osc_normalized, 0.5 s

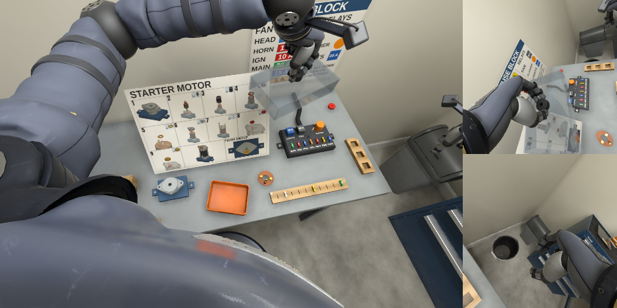R 635 -431 159, 0 0 -100, 84 -54 -1, 38, tips 15 20 124, 24 73 125, 6 73 125, -10 40 66, -21 39 60. L 526 35 359, -1 1 -100, -96 29 1, 21, tips 15 -29 124, 24 -65 125, 6 -64 125, -10 -42 56, -22 -42 51. Base. Head 23 63. Camera 109 24 707, 42 18 -89, 39 -92 0

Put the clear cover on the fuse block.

[0.000, 0.000, 0.000, 0.000, 0.000, 0.000, 0.21, 0.000, 0.000, 0.000, 0.000, 0.000, 0.000, 0.000, 0.000, 0.000, 0.000, 0.000, 0.000, 0.000, 0.000, 0.000, 0.323, -0.545, -0.614, -0.003, 0.003, -0.396, 0.87, 0.000, 0.000, 0.000, 0.000, 0.000, 0.000, 0.000, 0.000, 0.000, 0.000, 0.000, 0.000, 0.000, 0.000, 0.000, 0.000, 0.000, 0.000, 0.000, 0.000]
